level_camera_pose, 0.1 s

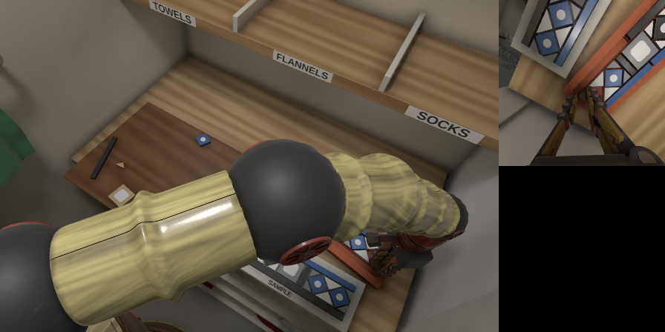R 346 801 258, -1 100 0, -5 0 100, 20. Base. Camera 845, 3 83 56, 100 -3 0
R587700315499600500495500600020 B500500500

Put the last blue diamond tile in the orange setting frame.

R585697316500600500495500600020
